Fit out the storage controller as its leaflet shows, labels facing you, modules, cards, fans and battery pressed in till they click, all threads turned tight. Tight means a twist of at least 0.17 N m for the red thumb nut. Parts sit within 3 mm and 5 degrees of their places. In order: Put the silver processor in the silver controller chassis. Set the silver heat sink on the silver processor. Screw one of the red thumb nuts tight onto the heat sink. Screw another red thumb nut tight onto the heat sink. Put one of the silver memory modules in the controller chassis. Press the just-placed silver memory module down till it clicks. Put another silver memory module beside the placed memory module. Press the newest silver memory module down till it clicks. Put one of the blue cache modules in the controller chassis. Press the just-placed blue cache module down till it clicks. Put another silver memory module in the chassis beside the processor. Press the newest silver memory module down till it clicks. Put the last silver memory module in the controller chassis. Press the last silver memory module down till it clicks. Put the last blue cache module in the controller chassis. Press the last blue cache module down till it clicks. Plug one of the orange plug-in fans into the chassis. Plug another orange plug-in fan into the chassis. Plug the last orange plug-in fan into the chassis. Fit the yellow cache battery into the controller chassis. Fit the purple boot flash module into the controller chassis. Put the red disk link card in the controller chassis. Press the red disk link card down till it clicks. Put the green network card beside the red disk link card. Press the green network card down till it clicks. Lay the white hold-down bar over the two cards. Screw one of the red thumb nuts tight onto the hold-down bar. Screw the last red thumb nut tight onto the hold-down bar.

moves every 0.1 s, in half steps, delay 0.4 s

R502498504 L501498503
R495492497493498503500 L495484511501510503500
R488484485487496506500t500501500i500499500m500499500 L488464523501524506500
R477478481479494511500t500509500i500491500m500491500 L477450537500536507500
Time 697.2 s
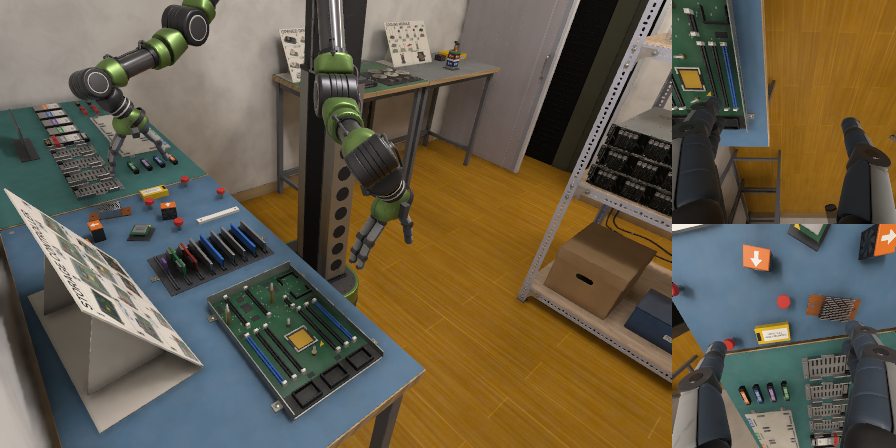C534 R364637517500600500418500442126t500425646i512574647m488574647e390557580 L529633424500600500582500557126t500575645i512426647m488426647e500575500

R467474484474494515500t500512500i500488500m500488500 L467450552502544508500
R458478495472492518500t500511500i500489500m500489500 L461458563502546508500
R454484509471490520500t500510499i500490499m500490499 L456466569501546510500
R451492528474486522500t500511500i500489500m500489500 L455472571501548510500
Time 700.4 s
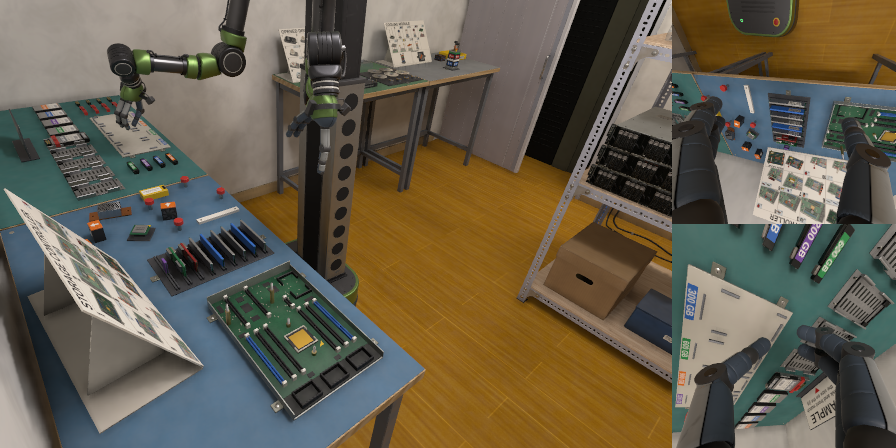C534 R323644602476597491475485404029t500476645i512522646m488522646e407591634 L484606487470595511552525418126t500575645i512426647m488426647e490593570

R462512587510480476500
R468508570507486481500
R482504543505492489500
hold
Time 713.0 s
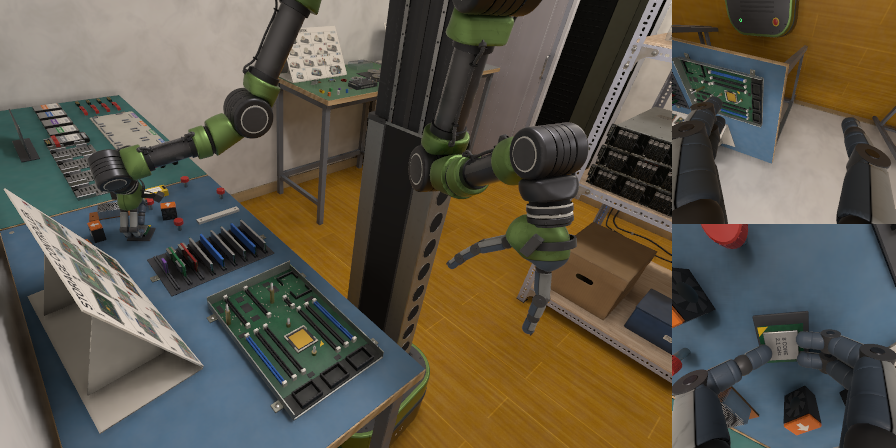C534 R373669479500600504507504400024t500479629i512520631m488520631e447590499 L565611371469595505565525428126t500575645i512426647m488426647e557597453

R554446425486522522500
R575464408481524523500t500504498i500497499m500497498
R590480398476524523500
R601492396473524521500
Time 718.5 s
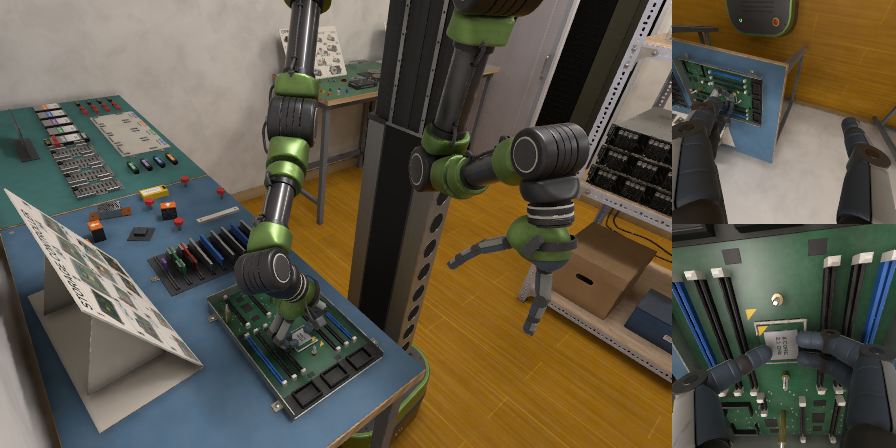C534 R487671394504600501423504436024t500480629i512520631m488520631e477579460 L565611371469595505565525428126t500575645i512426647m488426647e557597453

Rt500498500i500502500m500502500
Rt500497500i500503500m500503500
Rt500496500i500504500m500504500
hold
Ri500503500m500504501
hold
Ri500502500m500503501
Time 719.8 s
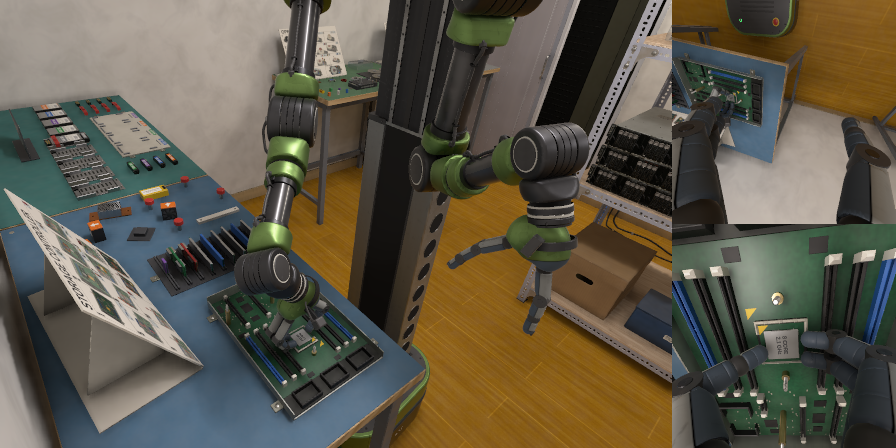C534 R487671394504600501423504436032t500476629i512525631m488524631e477579460 L565611371469595505565525428126t500575645i512426647m488426647e557597453

hold
R501484503m500499499
Rt500499500
hold
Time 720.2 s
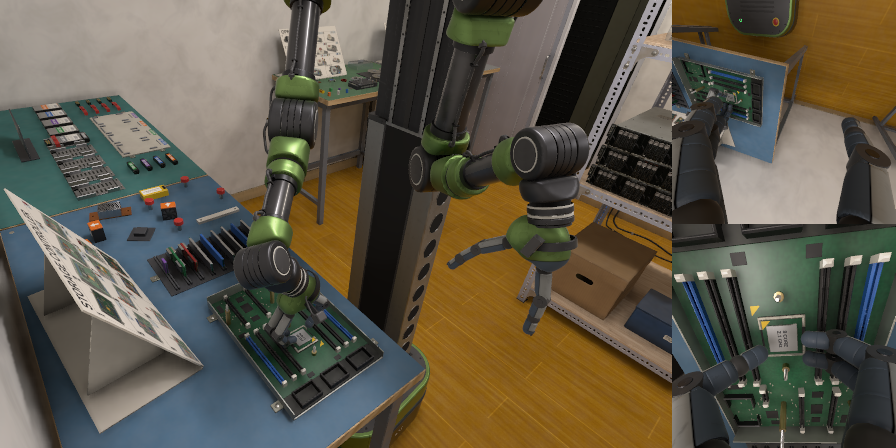C534 R487667394504600501423504436033t500476629i512525631m488526631e478581463 L565611371469595505565525428126t500575645i512426647m488426647e557597453

hold
hold
Rt500494506i500506505m500506506
Rt500478515i500521514m500521515
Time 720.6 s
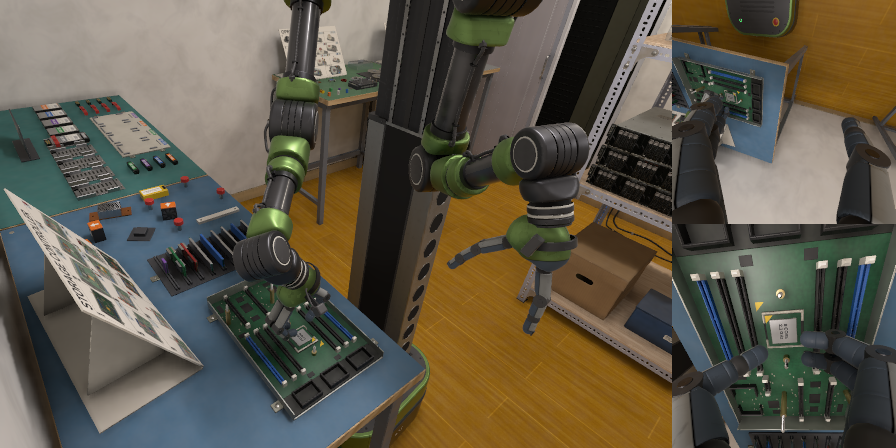C534 R487663394504600501423504436032t500475629i512524631m488524631e478582465 L565611371469595505565525428126t500575645i512426647m488426647e557597453

Rt500461517i500539517m500539517
Rt500460511i500543510m500543510
hold
Rt500484499i500515499
Rm500505499
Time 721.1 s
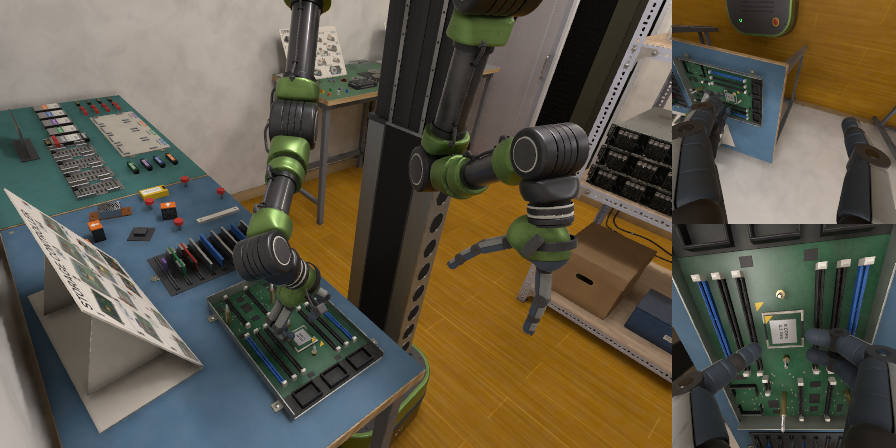C534 R487663394504600501423504436056t500463639i512535640m488536641e478582465 L565611371469595505565525428126t500575645i512426647m488426647e557597453

Ri500502500
R497494501497500501500t500504500i500496500m500496500
R490468489487494501500t500512500i500488500m500488500
R477440481474486500500m500488500
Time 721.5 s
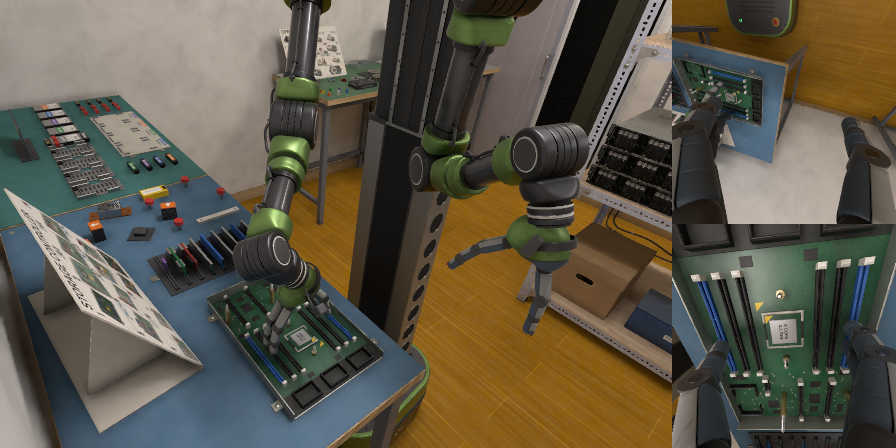C534 R487663394504600501423504436126t500427646i512573647m488573647e478582465 L565611371469595505565525428126t500575645i512426647m488426647e557597453

R454430483465480504500t500510499i500490499m500489500
R428438497458478507500t500510499i500490499m500489499
R407456517458478511500t500510500i500489500m500489500
R393474534460476515500t500511500i500488500m500488500
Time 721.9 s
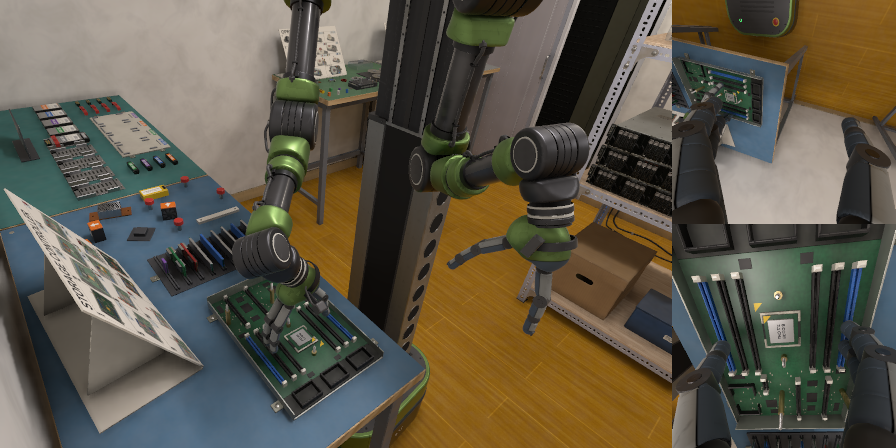C534 R486660393503600498424501435117t500432647i512566647m488566647e478583465 L565611371469595505565525428126t500575645i512426647m488426647e557597453

R385486551466476521500t500511500i500488500m500487500
R381494565471478524500t500511500i500488500m500488500
R380496578478478527500t500511500i500488500m500489500
R384498587486480529500t500509500i500495500m500495500
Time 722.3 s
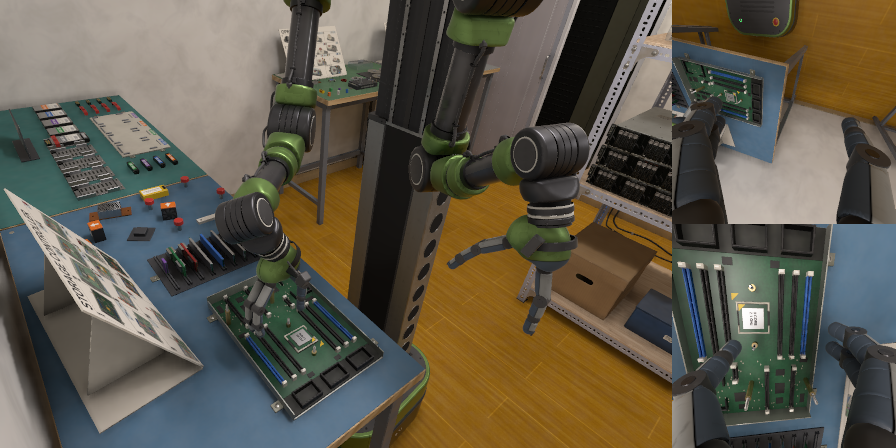C534 R475651392502597476433483428093t500444646i512554647m488553646e476589476 L565611371469595506565525428126t500575645i512426647m488426647e557597453

R388498595492480531500t500505500i500495500m500496500
R392500597497482531500t500501500i500499500m500499500
R394500601502482530500t500504500i500495500m500496500
R397500603508484529500t500501500i500499500m500499500
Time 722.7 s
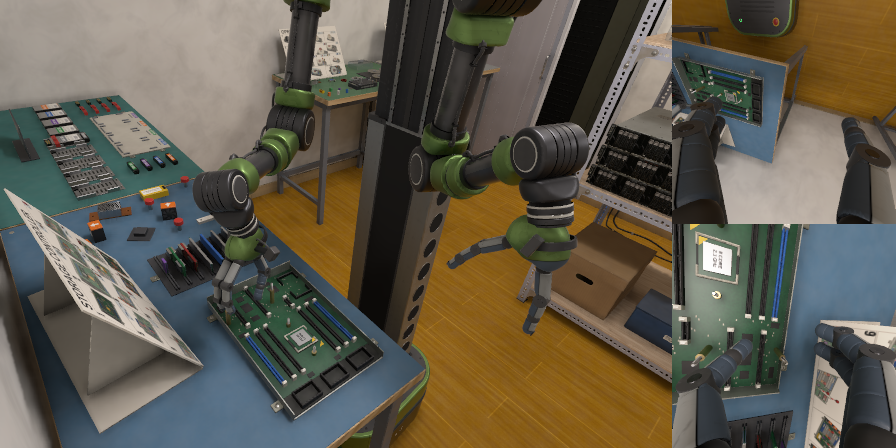C534 R455650401495592460446464424066t500457646i512540647m488540647e474594491 L565611371469595505565525428126t500575645i512426647m488426647e557597453

R400498607513484527500t500504499i500497500m500497500
R403498609516482527500t500500499i500501500m500501500
R403498609520482524500m500501500
R403498609525482520500t500499500i500501500m500501500
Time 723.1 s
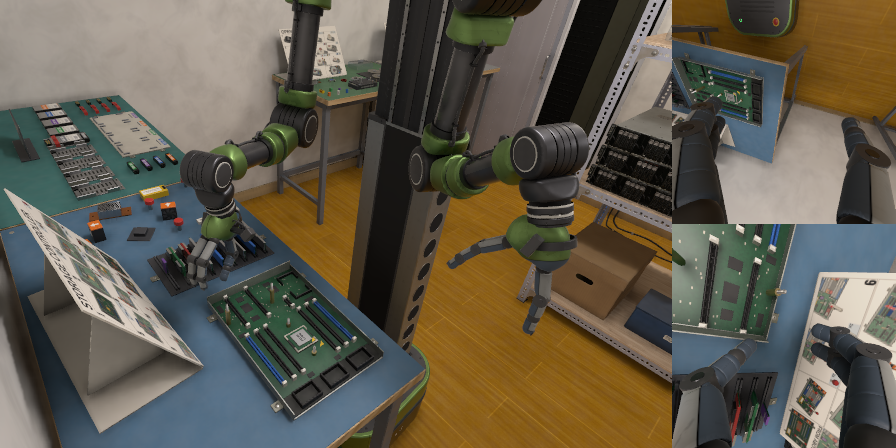C534 R437650416484589457461454420059t500461646i512537647m488537647e475597503 L565611371469595505565525428126t500575645i512426647m488426647e557597453

R405498610528482515500
R403498609533480511500
R403498609535478505500
R401498605536478499500
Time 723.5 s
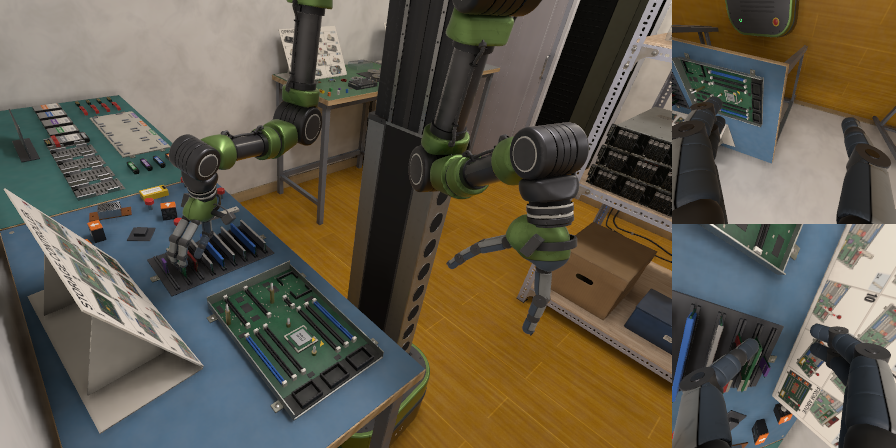C534 R420650433476589462476457413058t500462645i512537647m488537647e477598510 L565611371469595505565525428126t500575645i512426647m488426647e557597453

R399498604535476494500
R396496602534474491500
R391496602532474487500
R390496599528472485500
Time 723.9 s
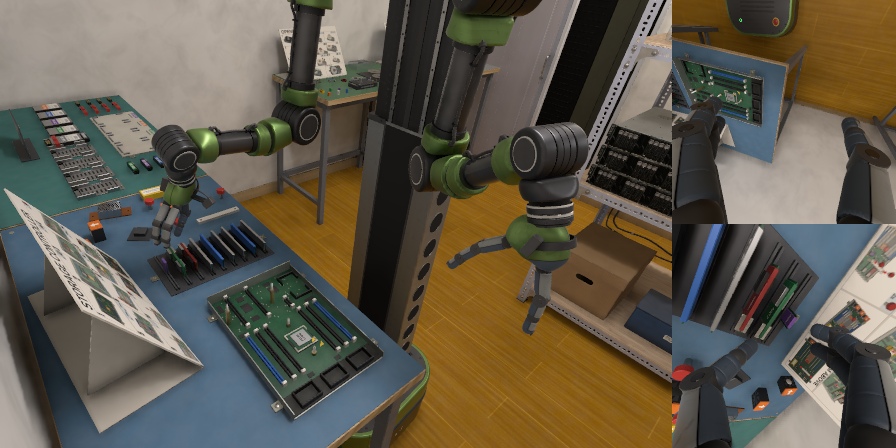C534 R404649450475593475489471405058t500462645i512537647m488537647e476598511 L565611371469595505565525428126t500575645i512426647m488426647e557597453

R387498597522472483500
R385498596519472481500
R382498594514472481500
R383496592512472481500
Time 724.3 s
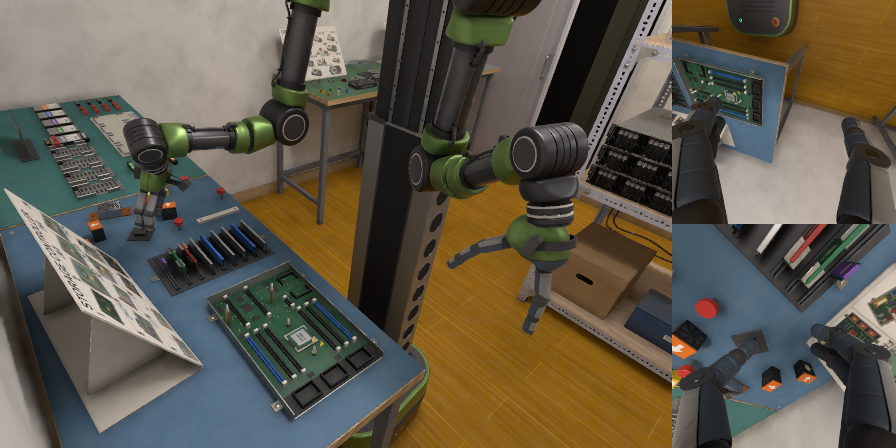C534 R387649467483598489502489401058t500462645i512537647m488537647e468597507 L565611371469595505565525428126t500575645i512426647m488426647e557597453

R383496592509470486500
R384498590505470492500
R386508587502470497500
R394522582500472500500
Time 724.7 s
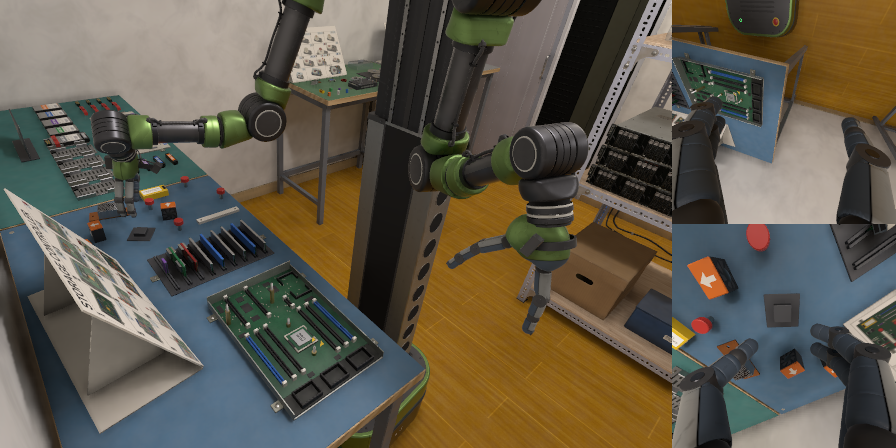C534 R369649482495600497517498401058t500462645i512537647m488537647e455593504 L565611371469595505565525428126t500575645i512426647m488426647e557597453

R421542561500478500500
R453556537501486503500
R479546515501492503500
hold
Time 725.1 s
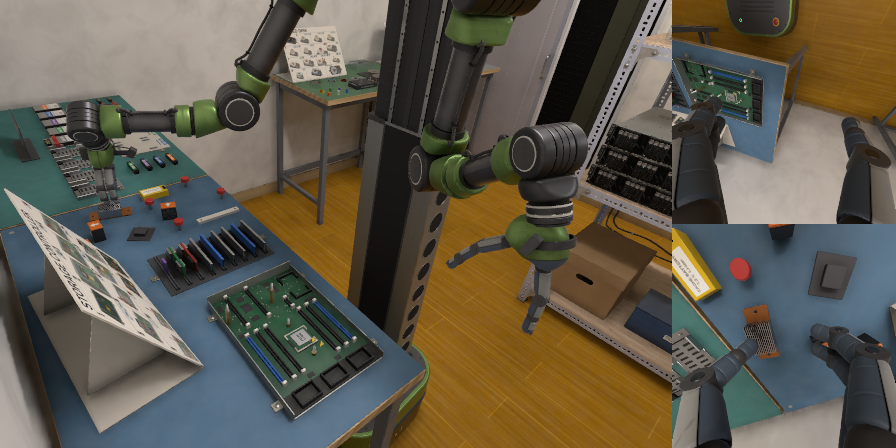C534 R350650496501600500533500406058t500462645i512537647m488537647e440587504 L565611371469595505565525428126t500575645i512426647m488426647e557597453

hold
hold
hold
R502500501
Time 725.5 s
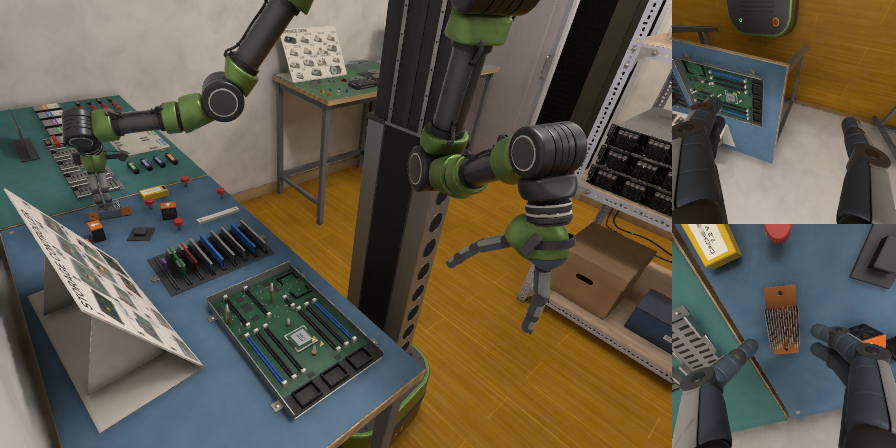C534 R342658502501600500541500409058t500462645i512537647m488537647e431583505 L565610371469595505565525428126t500575645i512426647m488426647e557597453

hold
R503504502
R506514502
R508530503
R506548502
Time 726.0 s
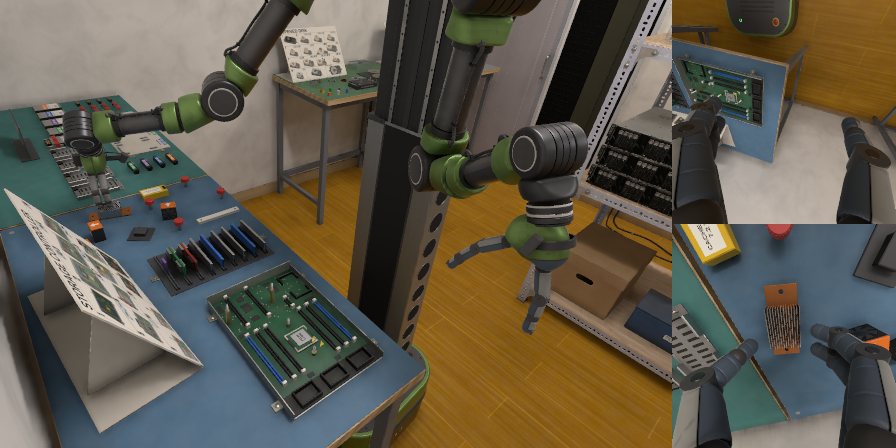C534 R342658502500600500541500409058t500462645i512537647m488537647e431582505 L565611371469595505565525428126t500575645i512426647m488426647e557597453

R503550502t500505500i500495500m500495500
R502536501
R502520501t500505500i500495500m500495500
R503508499t500505500i500495500m500495500
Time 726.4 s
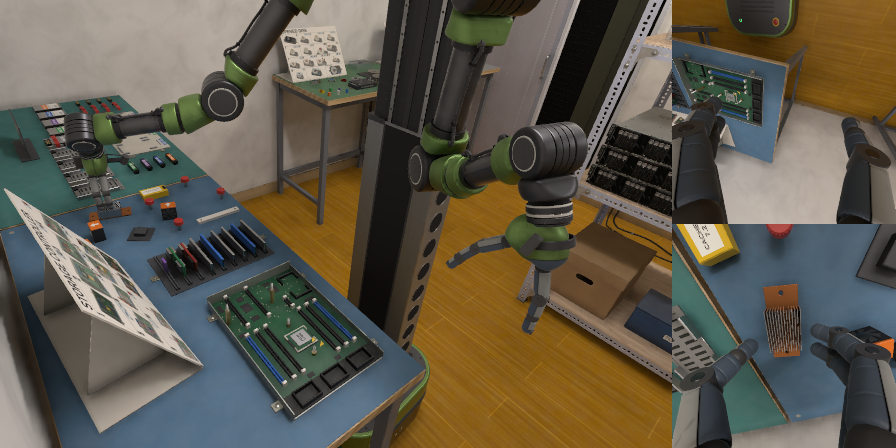C534 R342661502500600500541500409058t500462645i512537647m488537647e431582505 L565611371469595505565525428126t500575645i512426647m488426647e557597453

R503504499t500505500i500495500m500495500
Ri500495500m500495500
Rt500505500i500495500m500495500
Rt500501500i500499500m500499500
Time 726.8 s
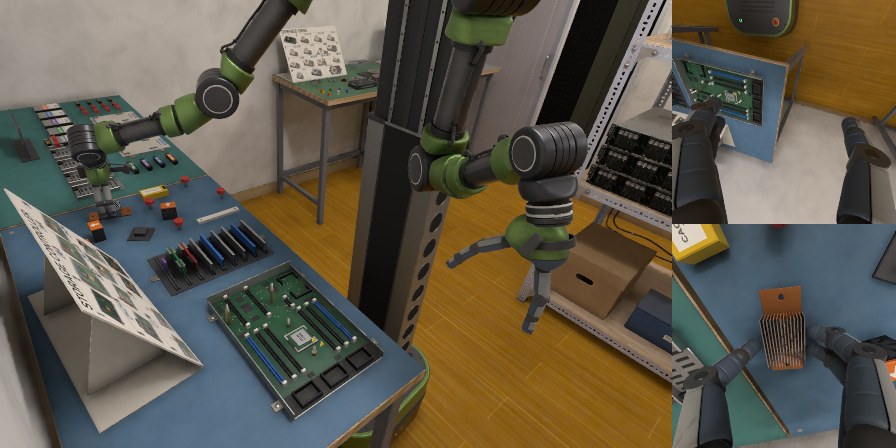C534 R342667502500600500541500409050t500466645i512533647m488533647e428580505 L565611371469595505565525428126t500575645i512426647m488426647e557597453

Rt500506499i500495499m500495499
Rt500512496i500491497m500491497
Rt500517495i500487497m500487497
Rm500488497
R504498500i500487497m500487497
hold
R506498499
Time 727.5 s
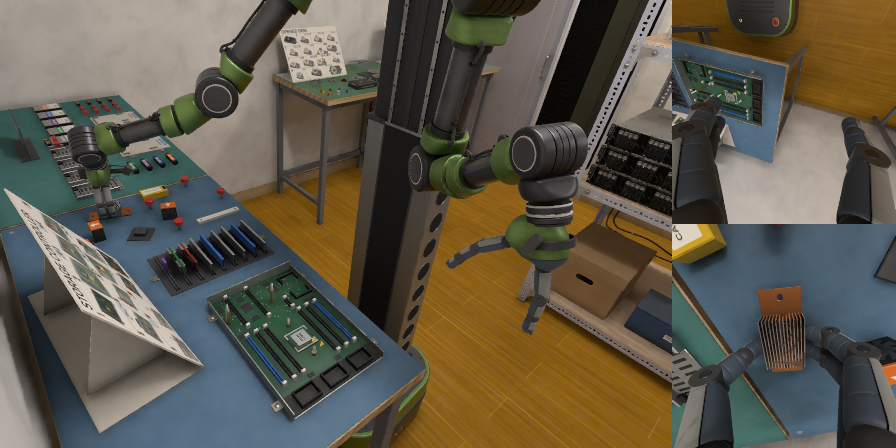C534 R342668502500600500541500409040t500472645i512528646m488528646e428580505 L565611371469595505565525428126t500575645i512426647m488426647e557597453

hold
hold
hold
R506472499500496500500
R510446495500490500500
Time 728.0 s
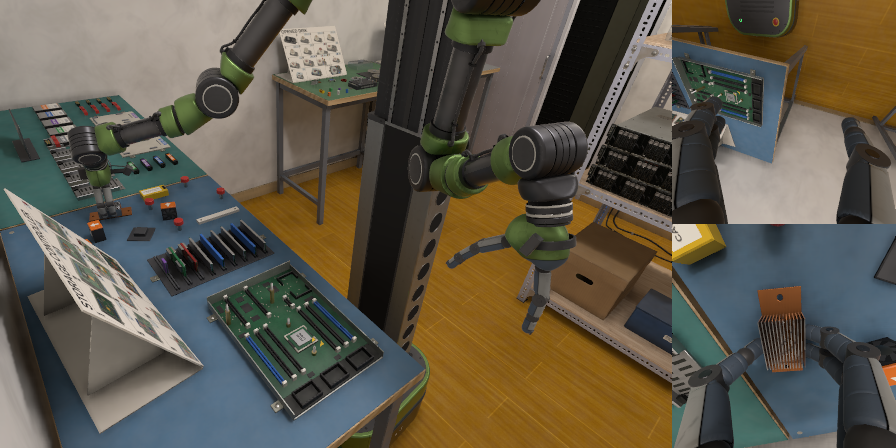C534 R342668502500600500541500409039t500472645i512528646m488528646e428580505 L565611371469595505565525428126t500575645i512426647m488426647e557597453

R531422477499480502500
R560416457499472502500
R589432438500464500500
R607452423500460500500
R616472413500458500500
